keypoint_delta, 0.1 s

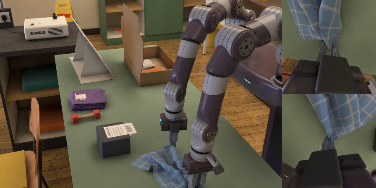R 113 777 1073, 0 100 1, -100 0 -6, 2. L 174 800 863, -6 100 -2, 95 6 30, 21. Base. Camera 815, 0 47 89, 100 1 0

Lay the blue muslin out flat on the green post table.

R500500500504500500495500499 L504503501493500499502500502
